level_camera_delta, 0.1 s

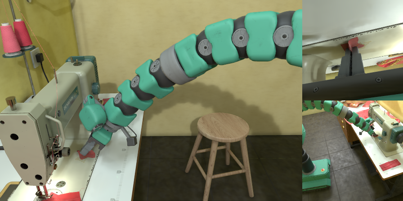R -218 472 636, -67 75 3, -4 0 -100, 2. Camera 1250, -2 44 90, 100 4 0

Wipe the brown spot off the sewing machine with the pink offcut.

R498502482500500500498
